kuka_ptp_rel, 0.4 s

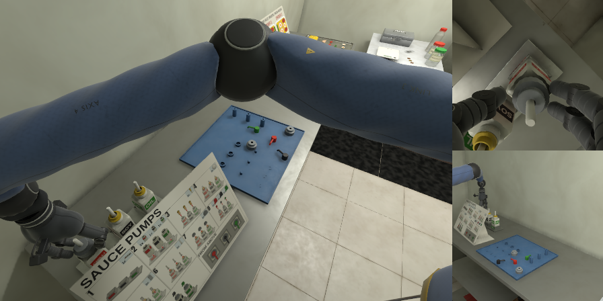R joints 99 -7 -111 56 -77 19 114, 899 188 140, 0 -1 -100, 77 63 -1, 53, tips 0 -39 177, 15 37 178, -15 37 178. Torso joints 721. Base. Camera 479 161 729, 35 -58 -74, -85 -52 1

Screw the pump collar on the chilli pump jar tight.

PTP_REL {A1 3.93, A2 -1.40, A3 -8.81, A4 2.39, A5 7.54, A6 7.28, A7 -40.80}
GRIP(53.7)
